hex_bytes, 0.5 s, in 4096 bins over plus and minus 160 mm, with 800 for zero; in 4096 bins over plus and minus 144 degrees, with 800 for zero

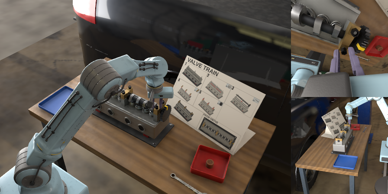R 36 835 943, 1 100 0, 100 -1 0, 21. Base. Camera 1030, 0 64 77, 100 0 0

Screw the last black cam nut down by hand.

7A483C80A8027FD524B52800800800
